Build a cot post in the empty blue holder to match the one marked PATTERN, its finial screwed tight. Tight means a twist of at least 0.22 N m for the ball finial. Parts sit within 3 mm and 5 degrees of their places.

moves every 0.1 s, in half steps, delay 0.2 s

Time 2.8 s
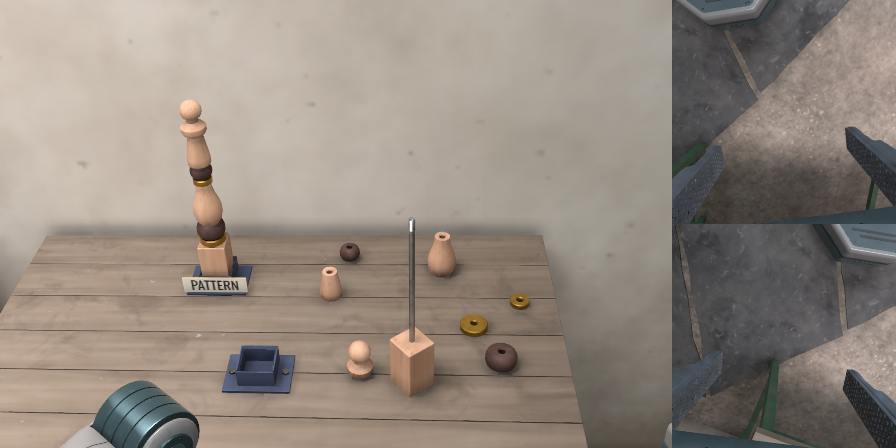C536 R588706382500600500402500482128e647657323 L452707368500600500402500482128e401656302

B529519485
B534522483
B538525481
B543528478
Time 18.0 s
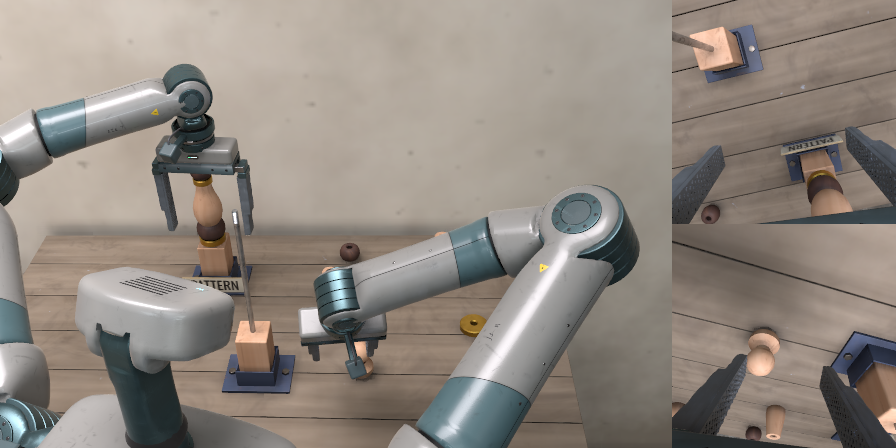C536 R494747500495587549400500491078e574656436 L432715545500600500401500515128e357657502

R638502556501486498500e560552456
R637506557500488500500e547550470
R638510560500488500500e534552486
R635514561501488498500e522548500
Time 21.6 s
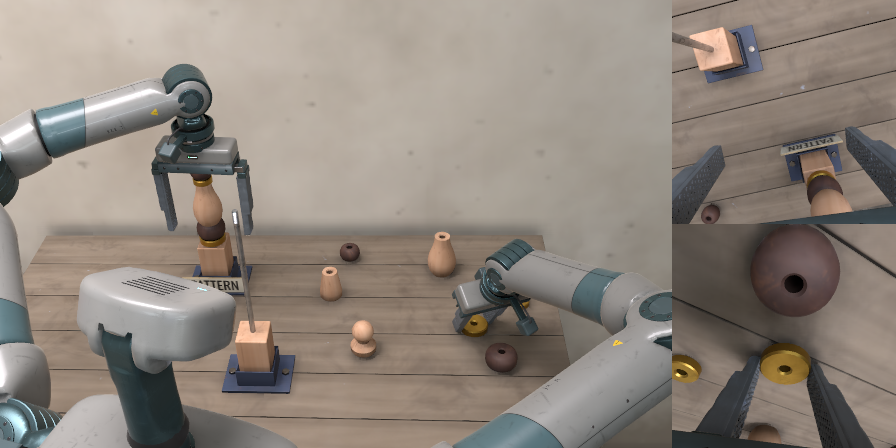C536 R548769538485587548404500471050e593683425 L432715545500600500401500515128e356657502

R461394485e461454543
R443384480500496500500e456444543
R428382475500496500500
R420384473500496500500
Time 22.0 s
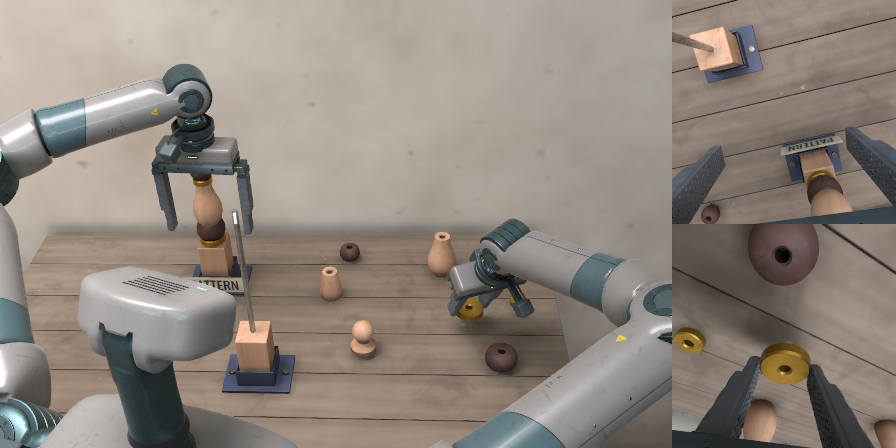C536 R543754536485587548405500470050e592675423 L432715545500600500401500515128e356657502

R412388471500496500500
R407392471500496500500e437444558
R405394470500496500500e433442558
R404394468500496500500e430442559
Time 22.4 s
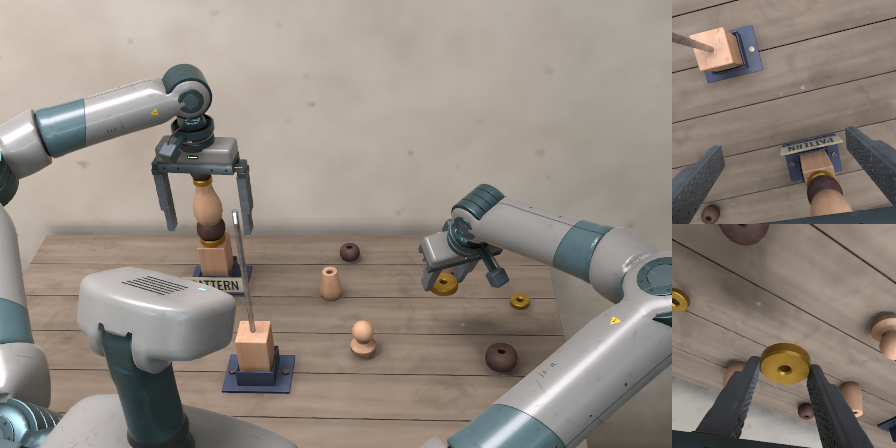C536 R527734532484587547405500467050e588664422 L432715545500600500401500515128e356657502

R403394469500494500500e427444560
R404394468e423446560
R403394469499496502500e420446561
R403394469500496500500e417448559
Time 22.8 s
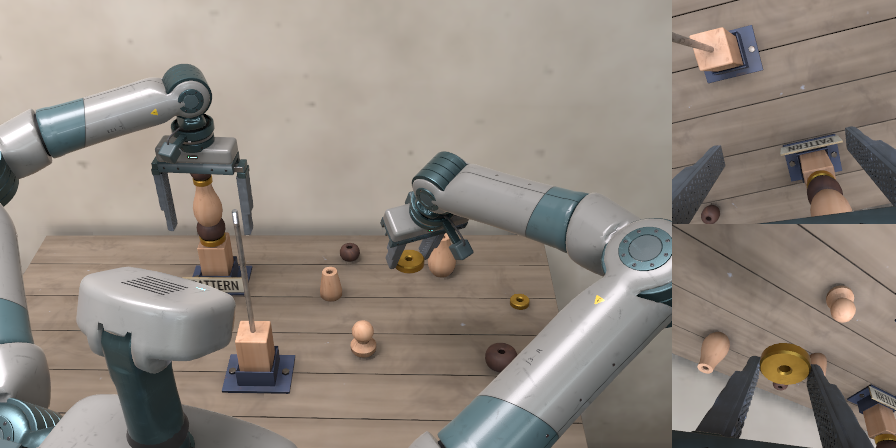C536 R513719528483587547406501465050e581653423 L432715545500600500401500515128e357657502

R401394470500496500500e412448559
R402398469500496500500e410452560
R399400469500496500500e405454560
R397400469501494503500e402456561
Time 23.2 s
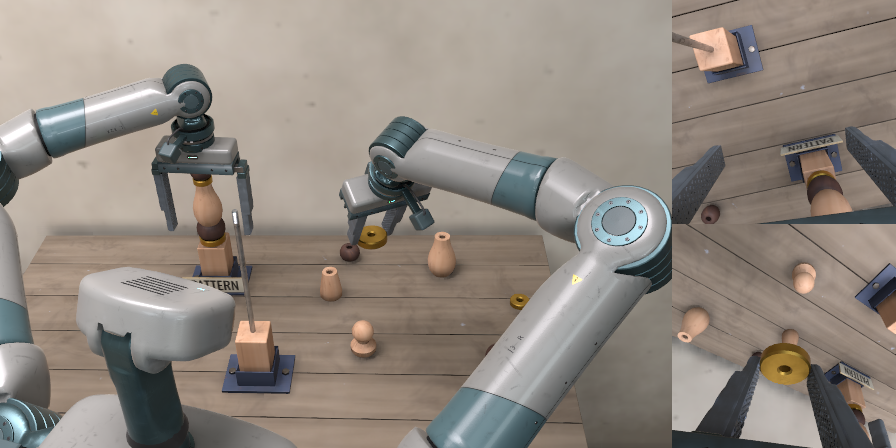C536 R498702524482587546407501463050e572642424 L432715545500600500401500515128e357657502

R393404469
R391408468502494501500
R385414467
R379422468500496500500e378466564
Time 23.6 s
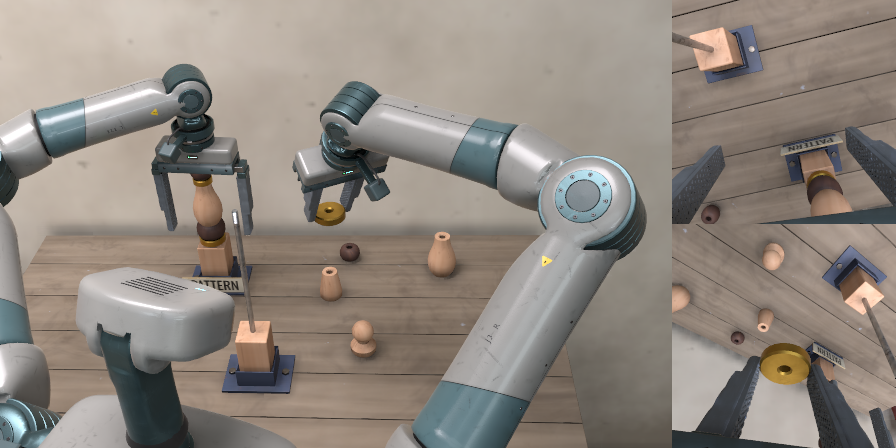C536 R481687519480587546408500461050e561632425 L432715545500600500401500515128e357657502

R378434468500496500500e376470565
R380446471e378478564
R395462474502496501500e389488565
R415476477e404500562
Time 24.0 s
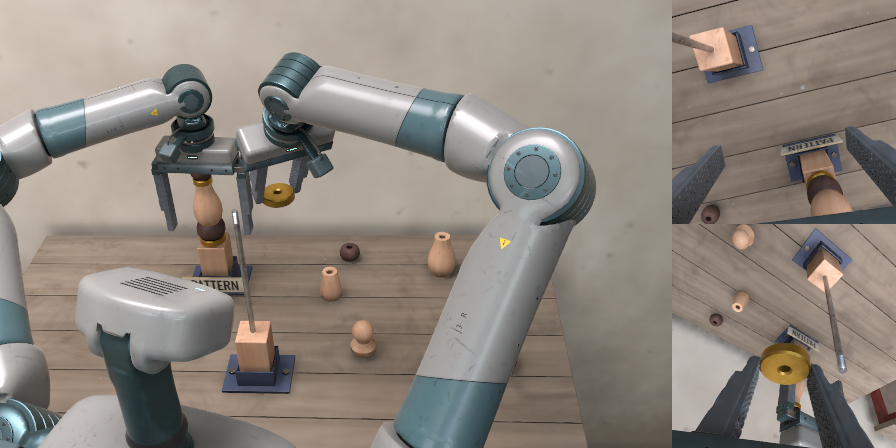C536 R461676515480587545409501459050e546624427 L432715545500600500401500515128e357657502

R443488485e426510559
Re444516557
R489496495
R500498496499500502500
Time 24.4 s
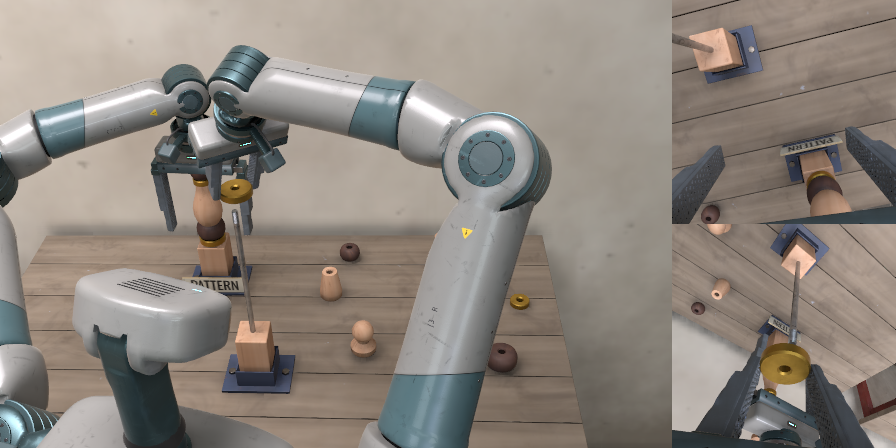C536 R450673513480587545409501458050e538621428 L432715545500600500401500515128e357657502

hold
hold
R500518496
R500534496
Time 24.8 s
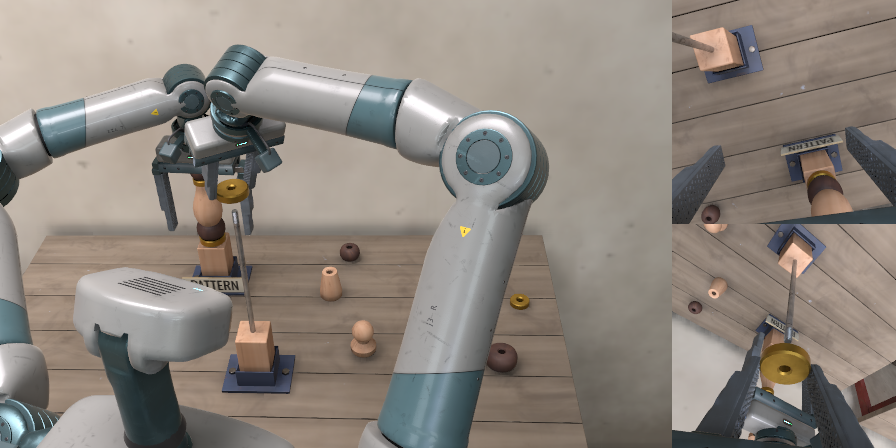C536 R449673513479587545409500458050e538621428 L432715545500600500401500515128e357657502

R500544496
R502538496
R502532496
R503532495e471528553
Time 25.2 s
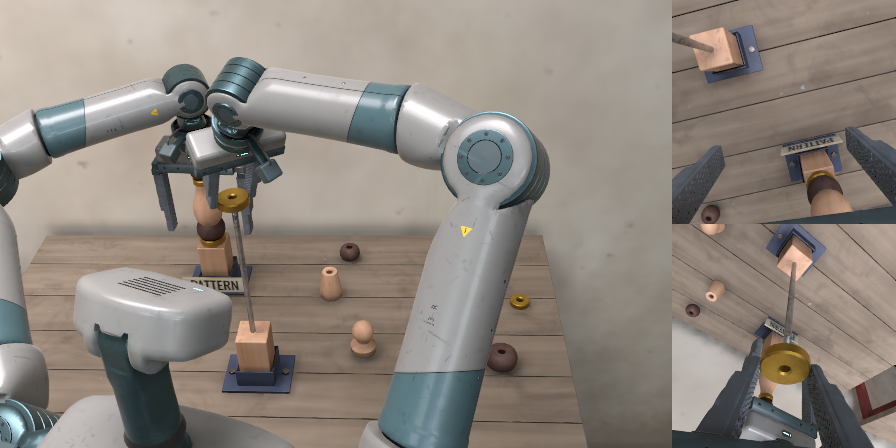C536 R449678513479587545409500458050e538622430 L432715545500600500401500515128e357657502

R503542495e472530555
R503556495e473532558
R500580496e478540567
R502604496e477546573
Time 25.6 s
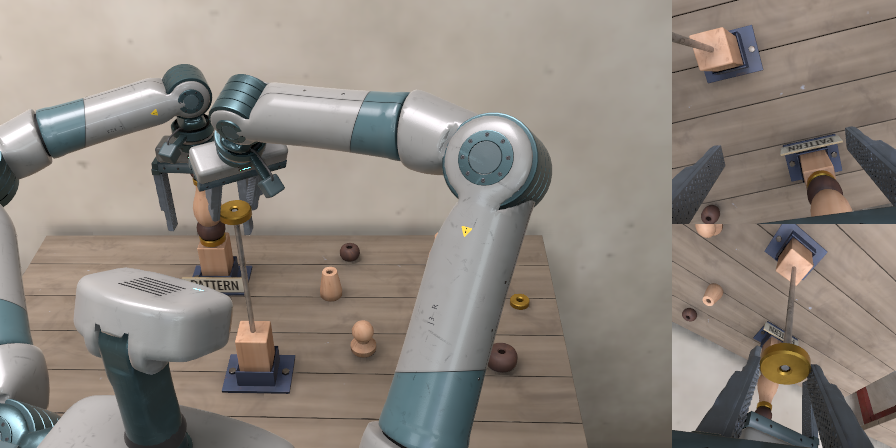C536 R449686513479587545409500458050e539623430 L432715545500600500401500515128e357657502

R502624496e476552580
R502632496e472554582
R501638494e468558587
R501640494e464560589
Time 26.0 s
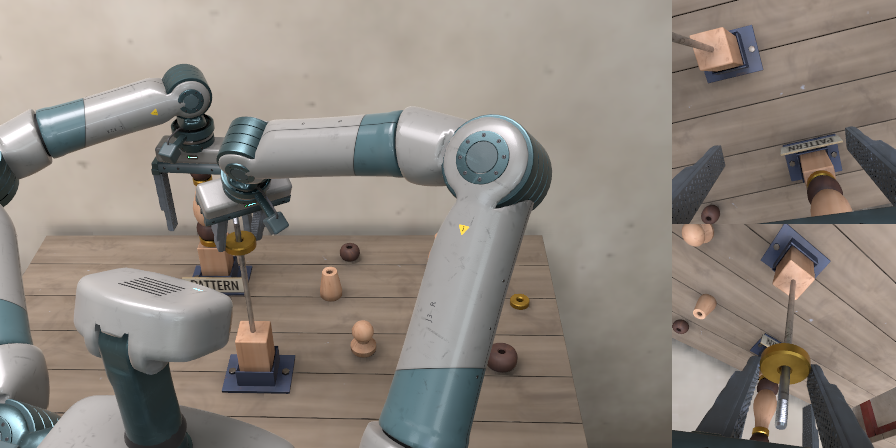C536 R449703513479587545409500458050e539626434 L432715545500600500401500515128e357657502

R501640494e461564590
R501638494e459568591
R501626494e460570588
R502612492e462572584
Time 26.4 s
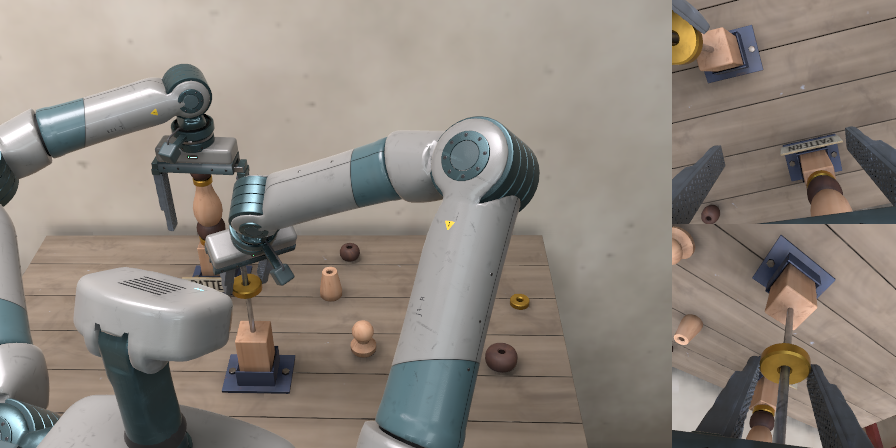C536 R449725513479587545409500458050e536630442 L432715545500600500401500515128e357657502

R501586494e468566573
R501562494
R503536495
hold
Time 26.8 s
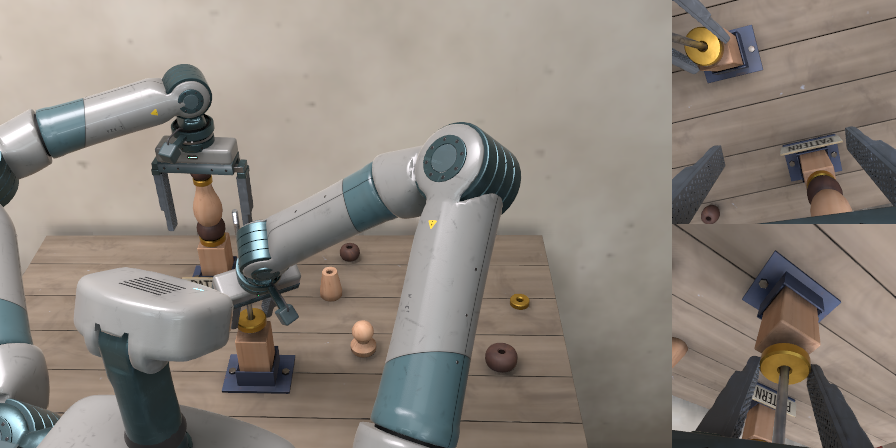C536 R449742513479587545409500458050e533636449 L432715545500600500401500515128e357657502

R503506495
hold
hold
hold
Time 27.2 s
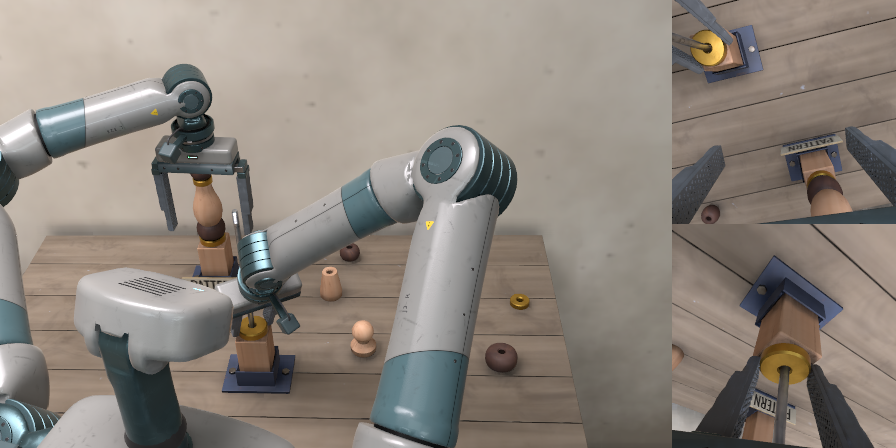C536 R449743513479587545409500458050e533637450 L432715545500600500401500515128e357657502

hold
R500502496500500500532
hold
hold
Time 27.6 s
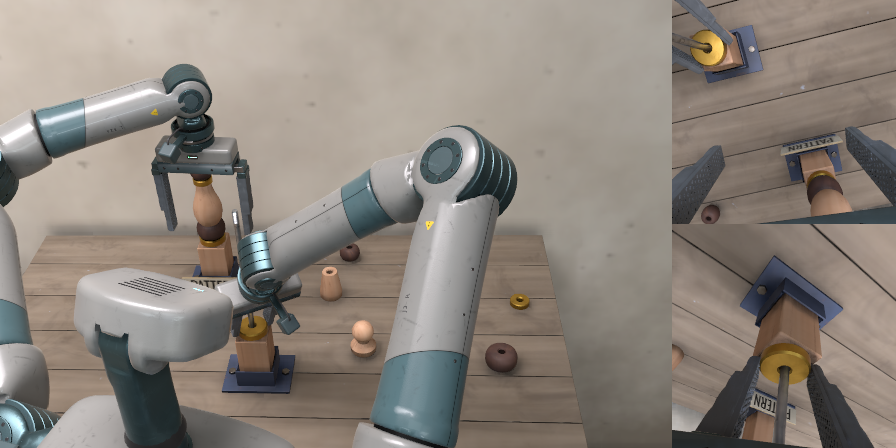C536 R449743513479587545409500457068e533637450 L432715545500600500401500515128e357657502

hold
R508500484
R520492465
R540484442
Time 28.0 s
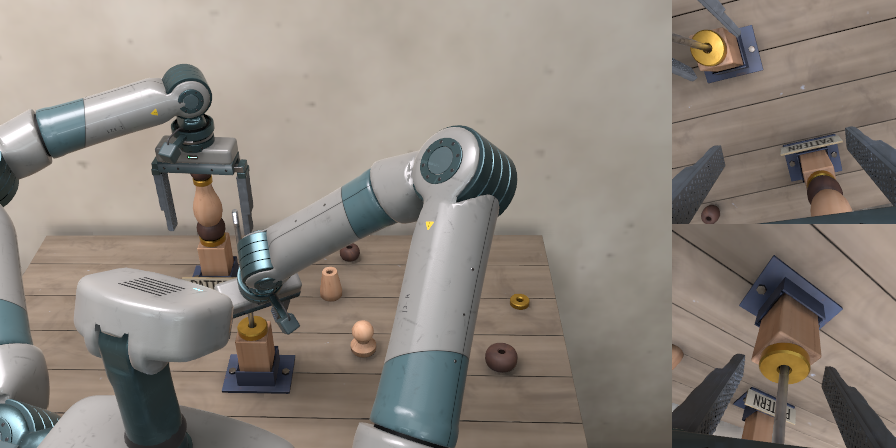C536 R449743512479587545410500457082e533637450 L432715545500600500401500515128e357657502

R565476425e547498477
R590478422e572502464
R615486432500498500500e593512457
R632496450e607530455
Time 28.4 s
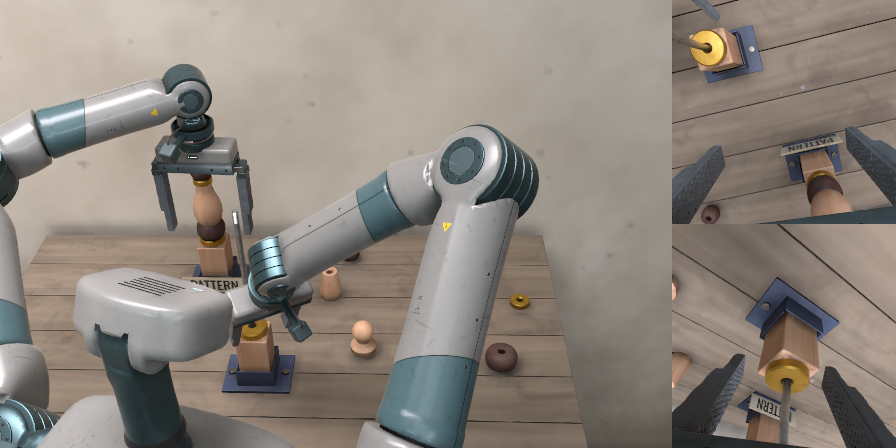C536 R458739503478586545410500457082e541633442 L432715545500600500401500515128e357657502

R645504470498496499500e612542455
R648510482e609550456
R648512491e607560457
R648514496501498498500e612584460
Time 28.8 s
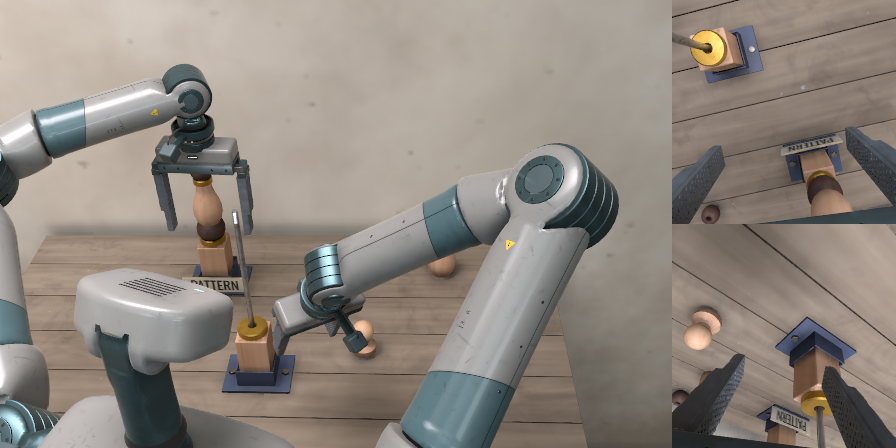C536 R479739497477586545410499456082e563636428 L432715545500600500401500515128e357657502

R648516498501498498500e606592459
R649518501501496498500e602606462
R650520504e589606462
R648520507
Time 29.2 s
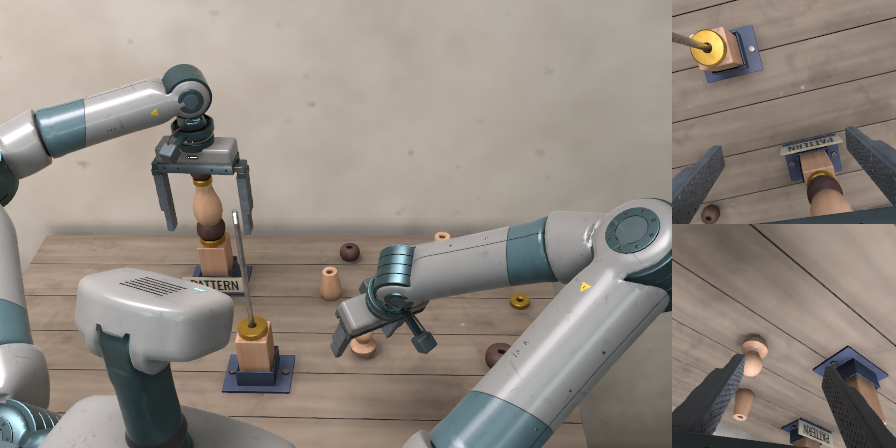C536 R502741497477586545411500454082e584649414 L432715545500600500401500515128e357657502

R649522510499498497500
R646524513e548590480
R648526514499496497500
R647528515
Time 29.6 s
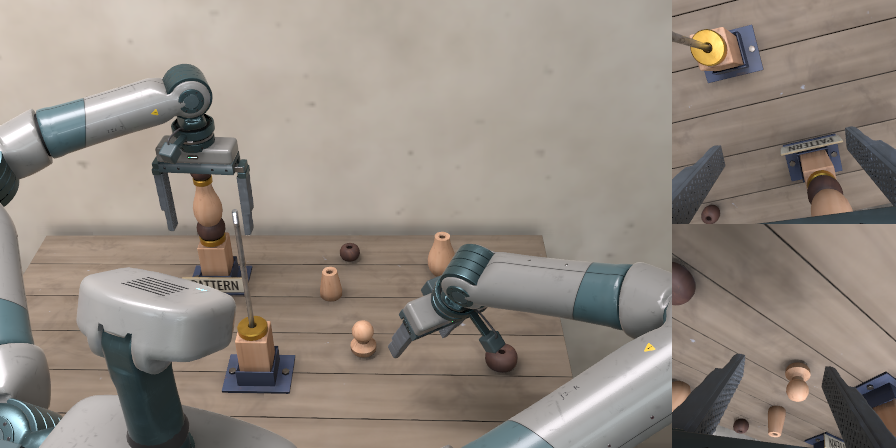C536 R526744500476587544412500453082e598665400 L432715545500600500401500515128e357657502

R648530518500496500500
R637538522
R622548525e502536541
R591556528501498498500e494524562
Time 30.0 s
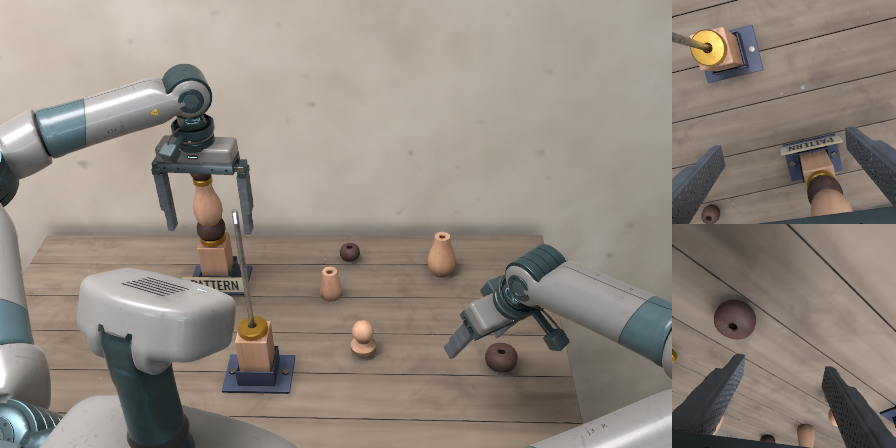C536 R548748503475587543413499451082e604678391 L432715545500600500401500515128e357657502

R556556526e487510574
R526544520e485506580
R508526511
hold
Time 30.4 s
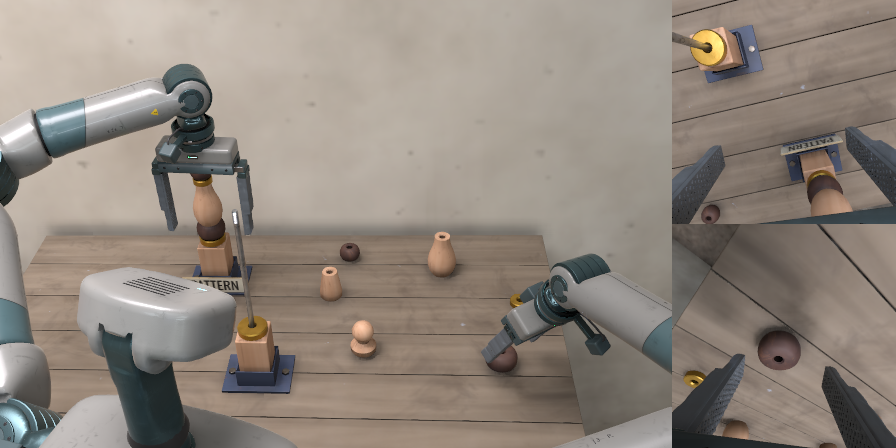C536 R560757508474587543414499450082e605683392 L432715545500600500401500515128e356657502

hold
R502502496
hold
R501504498
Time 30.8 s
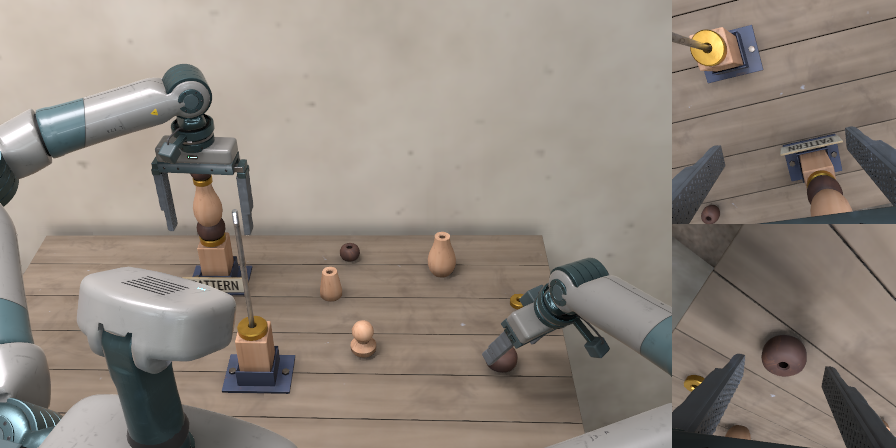C536 R560758508475587543414500450082e605683393 L432715545500600500401500515128e356657502

R497520505
R493536514
R490550520
R487554521
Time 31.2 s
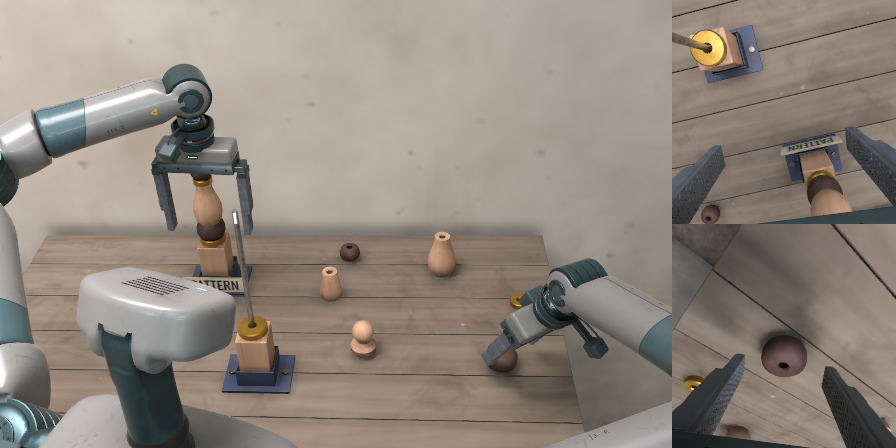C536 R559760509475587543413500450082e605684395 L432715545500600500401500515128e356657502

R491546518
R492534512
R496520507
hold
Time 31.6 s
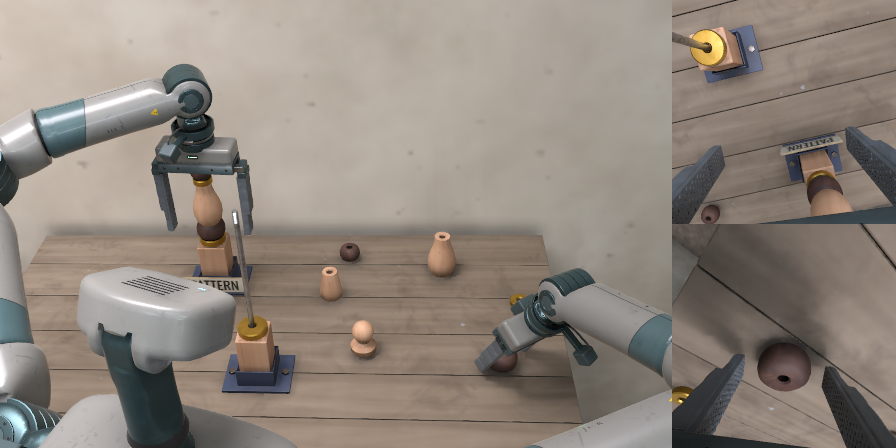C536 R557768513475587543414500450082e604686400 L432715545500600500401500515128e357657502

hold
R502502496500500500460
R503502495500500500460
R503502495500500500460
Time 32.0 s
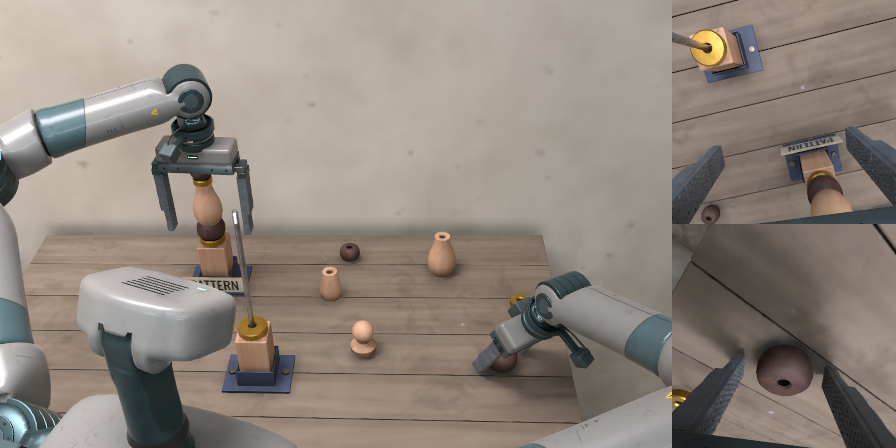C536 R557769514475587543414500450068e604686401 L432715545500600500401500515128e356657502

R503502495500500500490
R502498496500500500490
R500482496500500500490e480484553
R497460496
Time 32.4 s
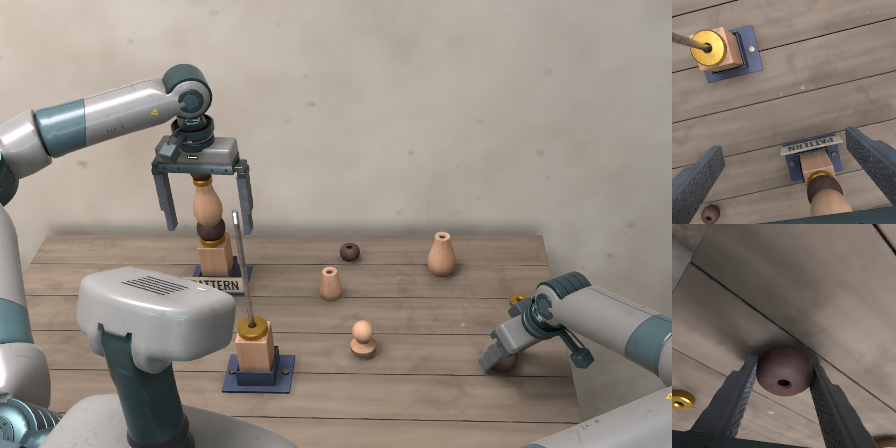C536 R557769514475587543414500450055e604686401 L432715545500600500401500515128e356657502

R484430496
R467406495
R445390495500498500500e468444560
R428384493e460434567
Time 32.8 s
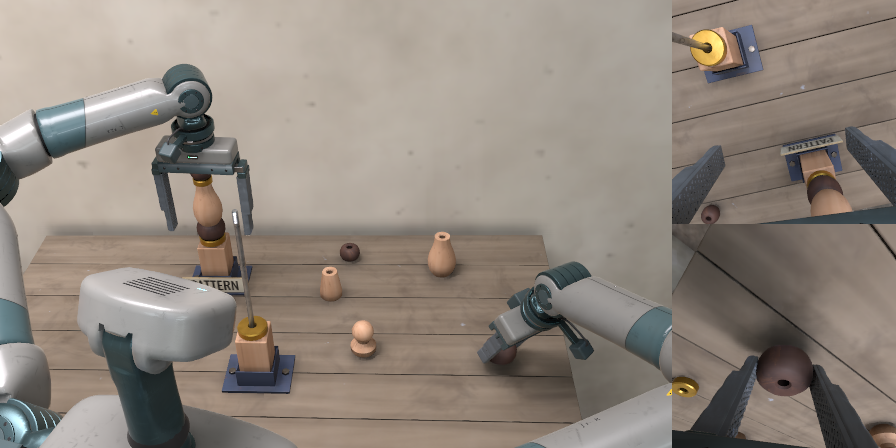C536 R554760514475587543414500450055e603682400 L432715545500600500401500515128e356657502

R411386494500496500500e453428575
R403390492e448428581
R399394492e444428586
R395396490500498500500e438428588
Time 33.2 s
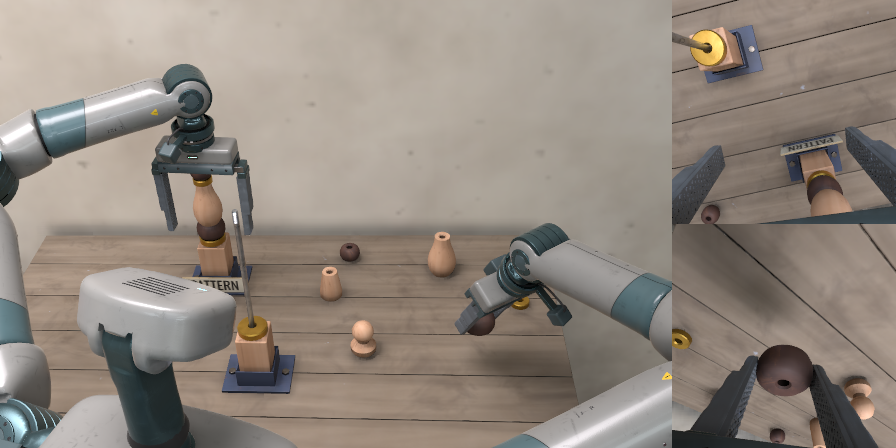C536 R539739513475587543414500449055e600671402 L432715545500600500401500515128e356657502

R394396492500496500500e434428588
R393398491e427428588
R392398493499496502500e422428588
R392398493e418428588
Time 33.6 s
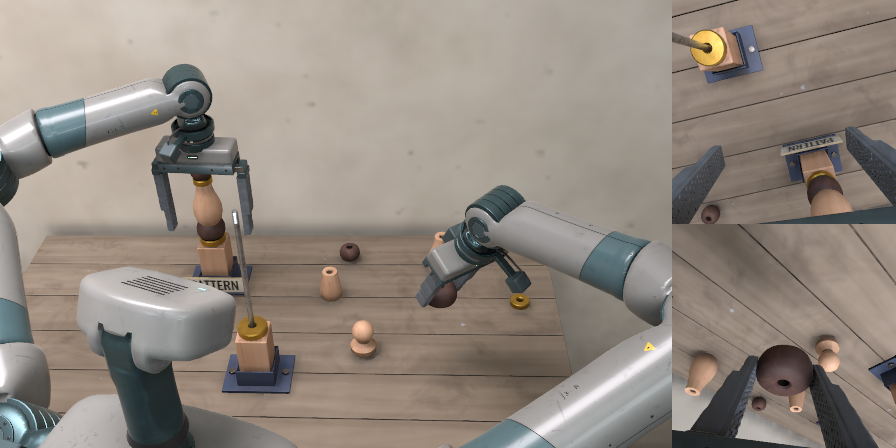C536 R524725513474587543415501447055e593659407 L432715545500600500401500515128e357657502

R392398493e414430587
R392398493500496500500e410434587
R392400493e406438585
R392400493e400440584
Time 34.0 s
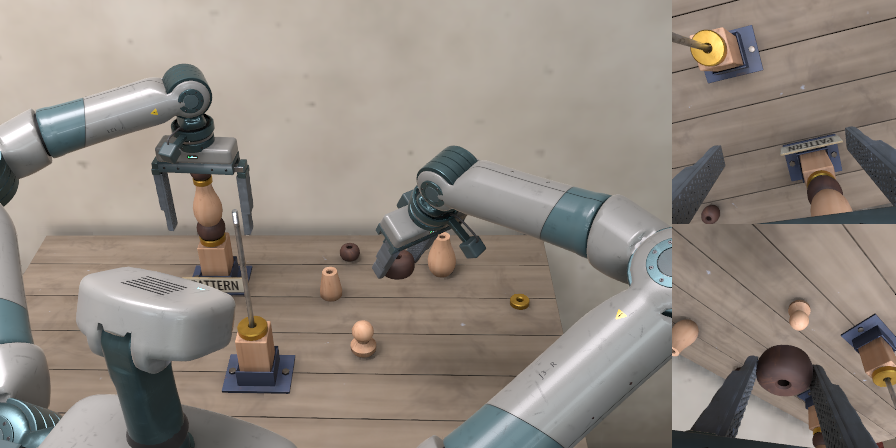C536 R507709512473587542416500446055e583647412 L432715545500600500401500515128e357657502

R387400493502496501500e396442582
R387402493e392446582
R383406493e386450584
R382410494499498502500e381456586
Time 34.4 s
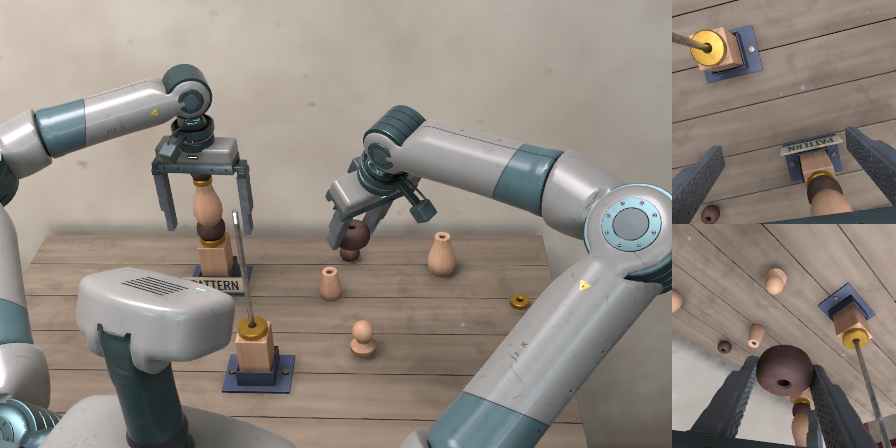C536 R489693511473587542417501445055e571635416 L432715545500600500401500515128e357657502

R377418496e374462587
R374424497500496500500e369466587
R373438499502496501500e369474587
R380450498e373484584
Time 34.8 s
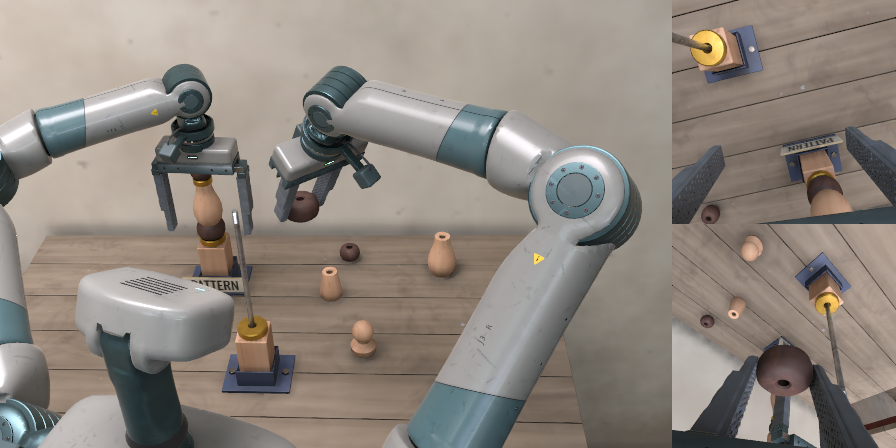C536 R470679511472587541417500444055e556626421 L432715545500600500401500515128e357657502

R400466499e388496580
R424480500e406506576
R455490500e432514569
Re451518563
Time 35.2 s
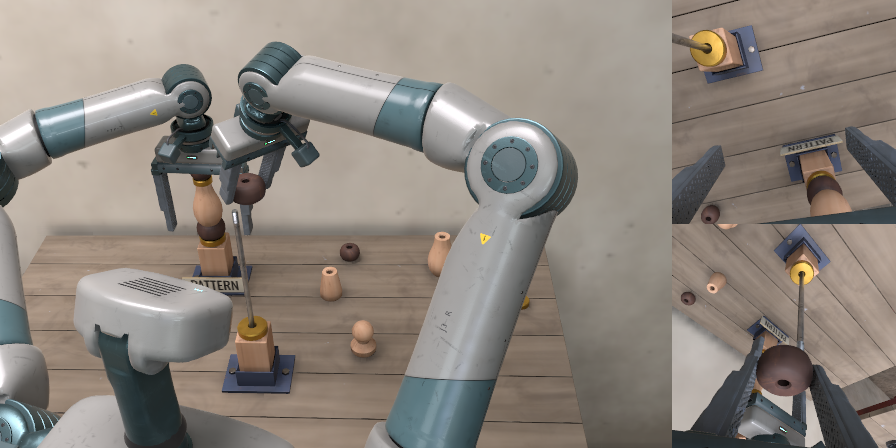C536 R451672512472587541418501443055e542621425 L432715545500600500401500515128e357657502

hold
hold
hold
hold
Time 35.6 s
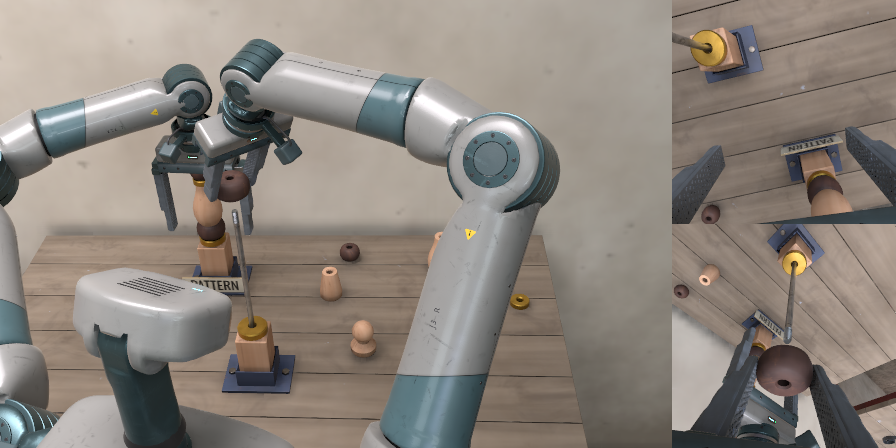C536 R449672512472587541418500443055e540620426 L432715545500600500401500515128e357657502

R499520497
R499536497
R501546498
R501540498
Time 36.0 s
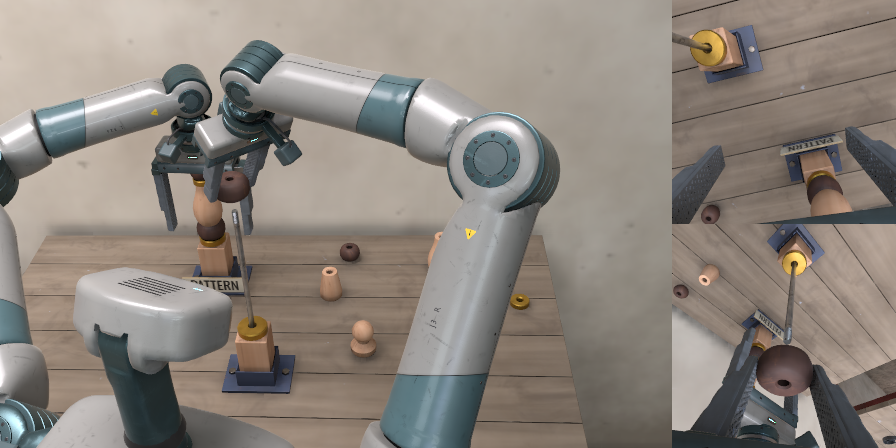C536 R449674512472587541418500443055e540621426 L432715545500600500401500515128e357657502

R502534496e473528558
R502532496e471528557
R500540496e473530558
R502554496e475534563
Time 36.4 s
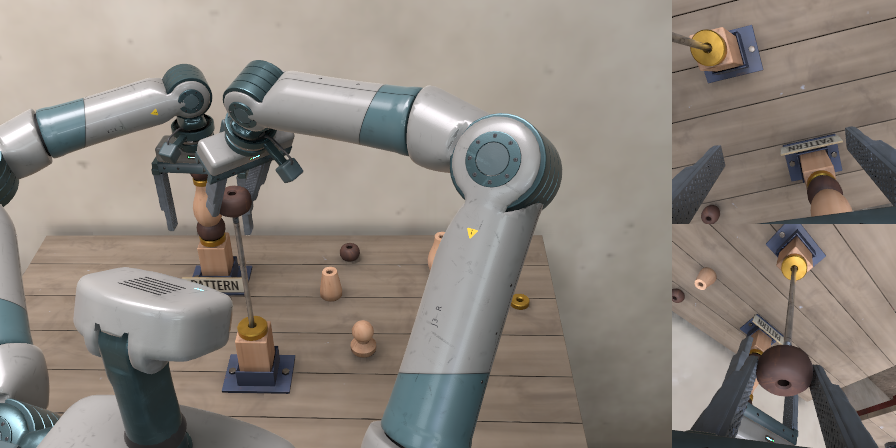C536 R449680512472587541418500443055e541622427 L432715545500600500401500515128e357657502

R502576496e477538569
R502598496e478542572
R503616495e475546577
R501628494e471548580
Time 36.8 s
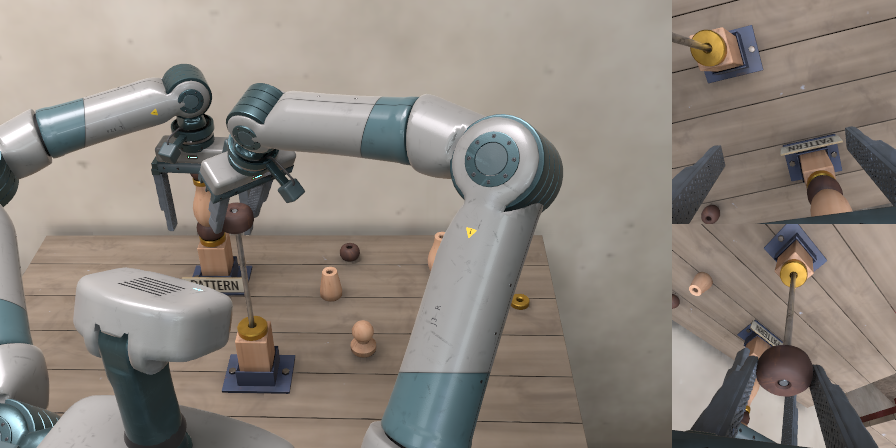C536 R449691512472587541418500443055e541623429 L432715545500600500401500515128e357657502

R502632496e467550584
R502634496e463552587
R502634496e459554587
R501632494e456556588
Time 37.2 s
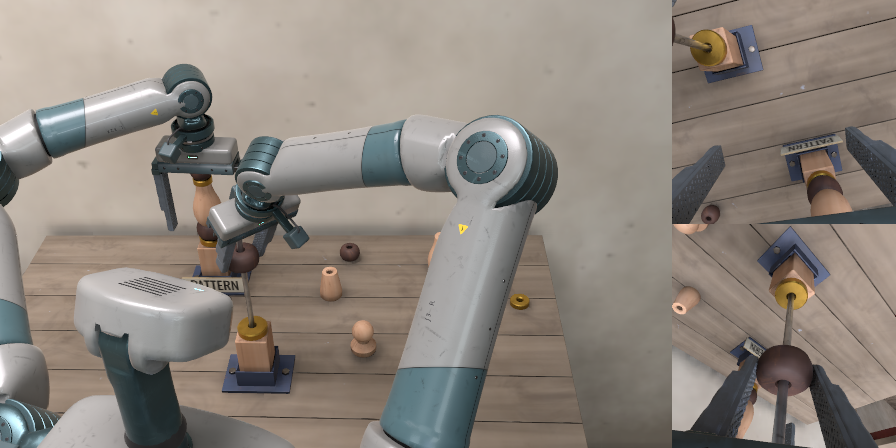C536 R449714512472587541418500443055e540626434 L432715545500600500401500515128e357657502

R501620494e455556585
R501604494e457556581
R503582495e465556574
R503560495e473554567
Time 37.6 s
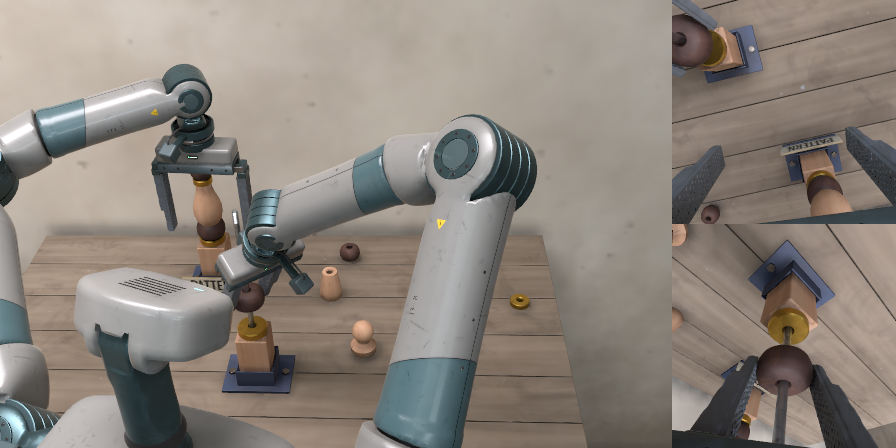C536 R449731512471587541418500443055e534628440 L432715545500600500401500515128e357657502

R503534495500500500500e482548558
Re486544551
R500506496
hold
